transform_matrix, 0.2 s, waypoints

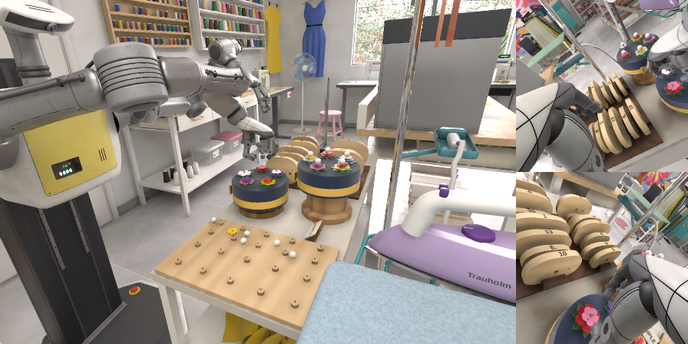R 514 314 146, 0 0 -100, 89 45 0, 21, tips 15 24 122, 17 76 124, 6 47 80, -10 43 71. L 402 502 270, 0 0 -100, -100 0 0, 104, tips 9 10 133, 25 -112 135, 6 -113 135, -11 -113 131. Base. Camera 831 -468 452, -36 85 -38, 93 37 -5
right matrix: -0.454 0.891 -0.003 0.514 0.891 0.454 0.001 0.314 0.002 -0.002 -1.000 0.146; gripper: 0.021; thumb: 0.015 0.024 0.122; index: 0.017 0.076 0.124; middle: 0.006 0.047 0.080; ring: -0.010 0.043 0.071
left matrix: 0.000 -1.000 -0.002 0.402 -1.000 0.000 -0.002 0.502 0.002 0.002 -1.000 0.270; gripper: 0.104; thumb: 0.009 0.010 0.133; index: 0.025 -0.112 0.135; middle: 0.006 -0.113 0.135; ring: -0.011 -0.113 0.131
base: 0.000 0.000 0.000

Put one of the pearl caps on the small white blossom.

right matrix: -0.438 0.899 -0.003 0.515 0.899 0.438 0.000 0.307 0.002 -0.003 -1.000 0.152; thumb: 0.015 0.025 0.123; index: 0.017 0.077 0.123; ring: -0.010 0.044 0.071
left matrix: 0.000 -1.000 -0.001 0.402 -1.000 0.000 -0.001 0.502 0.001 0.001 -1.000 0.269
